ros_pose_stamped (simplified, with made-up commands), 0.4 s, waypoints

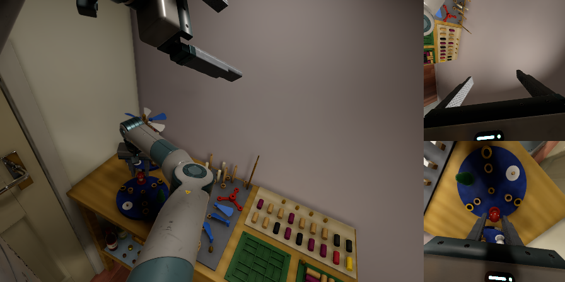R 551 298 873, 9 8 -99, -66 75 0, 44. L 518 -38 1504, 87 -20 -44, 46 65 61, 128. Base. Camera 163 -259 1610, 66 40 -63, 60 -79 12
right_pose: {position: {x: 0.5507, y: 0.2979, z: 0.8730}, orientation: {x: -0.353, y: 0.934, z: 0.023, w: 0.058}}
right_gripper: {position: 0.0442}
left_pose: {position: {x: 0.5183, y: -0.0375, z: 1.5039}, orientation: {x: 0.398, y: 0.750, z: 0.137, w: 0.510}}
left_gripper: {position: 0.1280}
base: {forward: 0.0000, left: 0.0000, turn_left: 0.000}

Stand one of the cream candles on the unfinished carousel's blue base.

right_pose: {position: {x: 0.5862, y: 0.2715, z: 0.9241}, orientation: {x: -0.314, y: 0.946, z: 0.026, w: 0.075}}
left_pose: {position: {x: 0.5180, y: -0.0375, z: 1.5040}, orientation: {x: 0.398, y: 0.750, z: 0.138, w: 0.510}}
base: {forward: 0.0000, left: -0.0001, turn_left: 0.000}
